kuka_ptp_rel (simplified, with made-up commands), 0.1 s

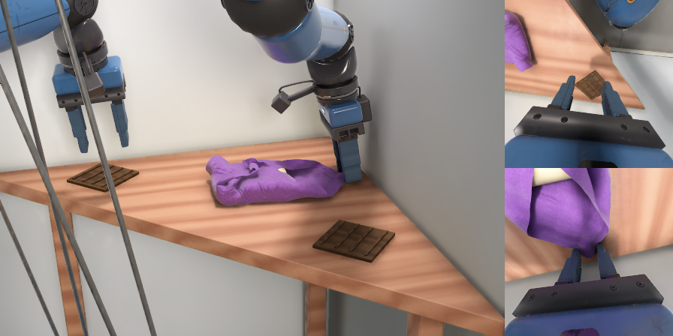R joints -16 27 48 -9 -72 67, 584 -105 775, 12 -13 -99, 75 66 0, 32. L joints -12 -23 121 -5 -88 53, 331 180 856, 19 5 -98, -65 76 -9, 50. Torso joints 750. Base. Camera -399 -599 1243, 76 53 -39, 56 -83 -3

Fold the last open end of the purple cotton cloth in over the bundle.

R: PTP_REL {A1 -0.01, A2 -0.27, A3 0.49, A4 0.04, A5 -0.15, A6 -0.02}
R: GRIP(21.8)
L: PTP_REL {A1 -0.02, A2 -0.05, A3 0.05, A4 -0.01, A5 0.01, A6 0.02}
